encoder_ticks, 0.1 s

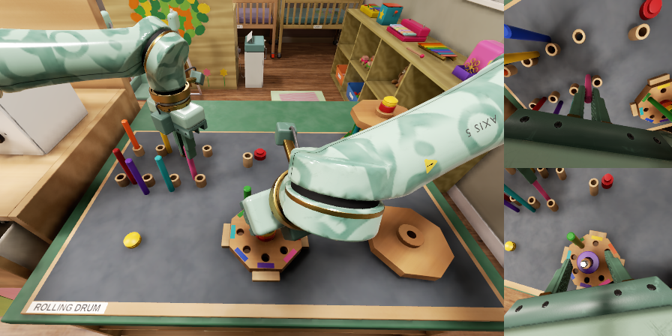R joints 120 23 -102 138 -141 91 69, 406 -27 114, 45 20 -87, 40 -92 0, 60. L joints 117 29 -105 87 -107 99 -11, 566 145 107, 0 0 -100, -59 -81 0, 13. Torso joints 226. Base. Head 0 46. Camera 196 0 440, 69 0 -73, 0 -100 0
3415,2311,889,3613,448,3084,2832,60,3384,2373,849,3038,827,3175,1927,13,226,0,0,2048,2048,2576

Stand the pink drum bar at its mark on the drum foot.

3430,2317,908,3611,477,3089,2817,60,3384,2373,849,3039,827,3175,1927,0,226,0,0,2048,2048,2577
